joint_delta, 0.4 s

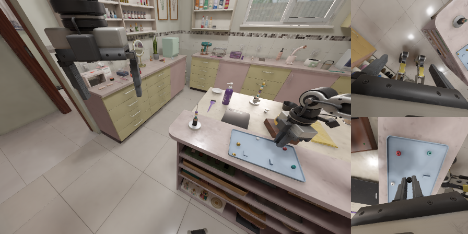R joints 104 83 -115 97 -90 79 -65, 383 -470 805, 0 -1 -100, -98 19 0, 13. L joints 128 32 -98 98 -57 98 -114, 388 110 1065, 0 0 -100, 0 -100 0, 110. Torso joints 311. Base. Camera 125 -9 1195, 77 -8 -64, -11 -99 0

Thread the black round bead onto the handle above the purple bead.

R552360476491556513613496 L500500500499501501500500 B500500500
